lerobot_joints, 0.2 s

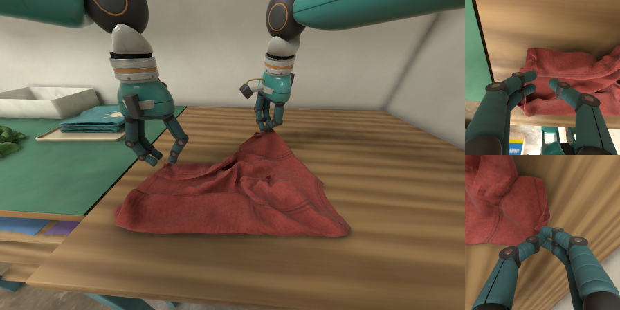R joints 85 26 -74 61 72 -74 24, 606 -48 68, 24 0 -97, 84 51 21, 0, tips 0 -2 145, 12 5 147, -12 4 147. L joints 75 56 -73 103 -98 81 -24, 444 179 64, -1 0 -100, 4 -100 0, 19, tips 0 19 145, 12 -17 146, -12 -18 146. Torso joints 483. Base. Head 6 36. Camera 196 9 255, 81 8 -58, 10 -100 0
{"right_j1.pos": 85.3, "right_j2.pos": 26.1, "right_j3.pos": -74.3, "right_j4.pos": 61.4, "right_j5.pos": 72.0, "right_j6.pos": -74.0, "right_j7.pos": 24.0, "right_grip.pos": 0, "right_thumb_x.pos": 0.0, "right_thumb_y.pos": -2.2, "right_thumb_z.pos": 145.5, "right_index_x.pos": 11.5, "right_index_y.pos": 4.6, "right_index_z.pos": 146.5, "right_middle_x.pos": -11.5, "right_middle_y.pos": 4.2, "right_middle_z.pos": 146.7, "left_j1.pos": 75.4, "left_j2.pos": 55.7, "left_j3.pos": -73.3, "left_j4.pos": 102.9, "left_j5.pos": -98.3, "left_j6.pos": 81.3, "left_j7.pos": -24.5, "left_grip.pos": 15, "left_thumb_x.pos": 0.0, "left_thumb_y.pos": 18.5, "left_thumb_z.pos": 145.3, "left_index_x.pos": 11.5, "left_index_y.pos": -17.4, "left_index_z.pos": 146.4, "left_middle_x.pos": -11.5, "left_middle_y.pos": -18.1, "left_middle_z.pos": 146.5, "t1.pos": 483.3, "forward.pos": 0.0, "left.pos": 0.0, "turn_left.pos": 0.0, "pan.pos": 5.7, "tilt.pos": 35.6}

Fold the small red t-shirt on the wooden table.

{"right_j1.pos": 85.3, "right_j2.pos": 26.1, "right_j3.pos": -74.3, "right_j4.pos": 61.5, "right_j5.pos": 71.9, "right_j6.pos": -74.0, "right_j7.pos": 24.0, "right_grip.pos": 0, "right_thumb_x.pos": 0.0, "right_thumb_y.pos": 24.7, "right_thumb_z.pos": 127.4, "right_index_x.pos": 11.5, "right_index_y.pos": -16.2, "right_index_z.pos": 135.0, "right_middle_x.pos": -11.5, "right_middle_y.pos": -17.9, "right_middle_z.pos": 134.4, "left_j1.pos": 75.3, "left_j2.pos": 56.0, "left_j3.pos": -73.2, "left_j4.pos": 101.6, "left_j5.pos": -98.2, "left_j6.pos": 81.1, "left_j7.pos": -26.1, "left_grip.pos": 15, "left_thumb_x.pos": 0.0, "left_thumb_y.pos": 18.8, "left_thumb_z.pos": 145.4, "left_index_x.pos": 11.5, "left_index_y.pos": -17.7, "left_index_z.pos": 146.5, "left_middle_x.pos": -11.5, "left_middle_y.pos": -18.5, "left_middle_z.pos": 146.4, "t1.pos": 483.3, "forward.pos": 0.0, "left.pos": 0.1, "turn_left.pos": 0.0, "pan.pos": 5.6, "tilt.pos": 35.6}
